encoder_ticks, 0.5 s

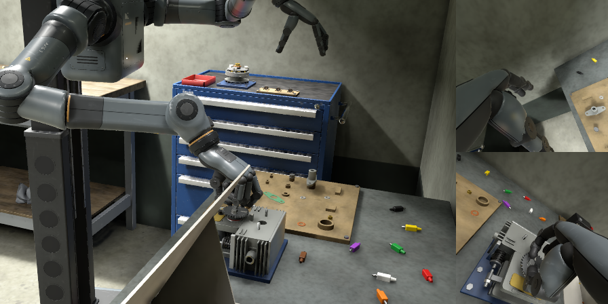R joints -22 61 4 117 32 -54 45, 473 -483 89, 5 1 -100, 94 -35 4, 3, tips 17 32 107, 25 61 109, 6 44 66, -13 41 59. L joints 80 39 -56 104 54 -96 73, 605 -12 363, 0 0 -100, -100 0 0, 96, tips 17 13 122, 29 -106 123, 6 -107 125, -18 -107 121. Torso joints 746. Base. Camera 524 -1417 522, -7 95 -32, 99 9 4
1794,2741,2090,3379,2413,1433,2563,3,17,32,107,25,61,109,6,44,66,-13,41,59,2957,2488,1409,3227,2665,961,2882,96,17,13,122,29,-106,123,6,-107,125,-18,-107,121,746,0,0,2048

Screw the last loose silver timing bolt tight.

1841,2906,2114,3224,3125,1526,1709,0,17,37,107,25,56,109,6,43,75,-13,40,66,2958,2487,1408,3225,2664,962,2882,96,17,13,122,29,-106,123,6,-107,125,-18,-107,121,746,0,0,2048
